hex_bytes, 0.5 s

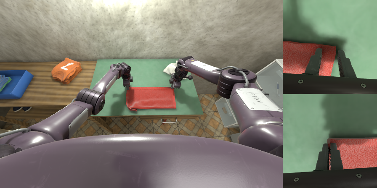R 254 723 479, 0 100 9, 3 9 -100, 3. L -111 734 490, 0 100 -1, -3 1 100, 30. Base. Head 0 60. Camera 759, 0 87 49, 100 0 0

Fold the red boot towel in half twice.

800800800800800800F698097F4834800800800B9A800800800800800
